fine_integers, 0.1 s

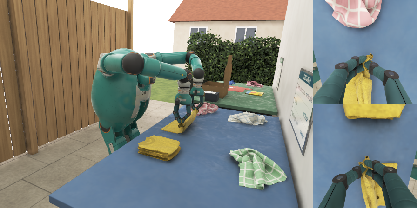R 450 -154 923, 0 0 -100, -100 0 0, 0, tips 0 -6 146, 12 6 147, -12 6 147. L 429 193 901, 1 1 -100, 100 -1 1, 0, tips 0 7 146, 12 -4 148, -12 -6 145. Base. Camera 794 -1176 1290, -42 87 -26, 89 45 4
45027,-15385,92261,-22154,22223,7,0,0,-565,14637,1152,629,14700,-1151,587,14723,42881,19282,90141,-22320,-22090,-236,0,0,695,14560,1152,-389,14770,-1152,-630,14514,0,0,0

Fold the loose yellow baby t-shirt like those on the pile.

46731,-15384,90661,-22129,22203,-33,0,0,2129,12985,1152,-1359,13643,-1152,-1492,13664,44283,19383,89041,-22330,-22099,-269,0,0,-1786,13038,1151,1805,13581,-1151,877,13776,3,-8,0
